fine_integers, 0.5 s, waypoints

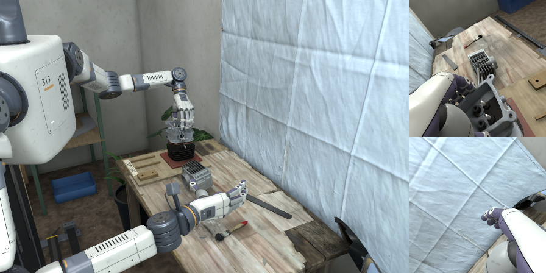R 538 -29 259, 13 99 0, 99 -13 0, 96, tips 15 -23 117, 21 117 117, 4 118 119, -13 118 115, -28 114 95. L 387 564 179, -17 -14 -98, -48 88 -4, 66, tips 16 -12 125, 21 -96 126, 3 -91 126, -12 -88 122, -28 -91 109. Base. Camera 499 -807 764, 0 91 -42, 100 -1 0
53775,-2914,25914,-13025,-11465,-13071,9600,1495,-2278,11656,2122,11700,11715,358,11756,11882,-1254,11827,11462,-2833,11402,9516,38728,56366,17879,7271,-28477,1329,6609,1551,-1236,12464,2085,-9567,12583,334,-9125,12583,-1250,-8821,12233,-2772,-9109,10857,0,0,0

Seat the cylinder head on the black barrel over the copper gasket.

53779,-2895,25915,-13026,-11465,-13069,9600,1486,-2298,11643,2128,11696,11720,369,11777,11886,-1260,11824,11467,-2839,11474,9490,38609,56369,16951,7323,-28597,984,5143,1995,-6827,10162,2074,-6701,12591,426,-6690,12111,-1156,-8006,12207,-2776,-8980,10896,-4,10,2
